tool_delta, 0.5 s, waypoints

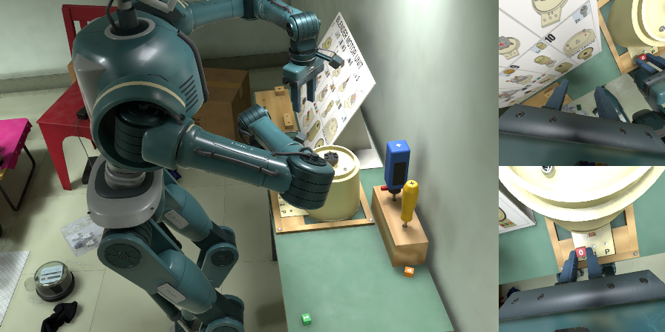R 25 883 1001, 30 95 1, 7 -1 -100, 17. L 88 754 1177, 0 100 0, -66 0 -75, 50. Base. Camera 1734, -4 63 77, 100 7 0

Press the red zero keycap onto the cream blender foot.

R500498501500500500483 B500500500
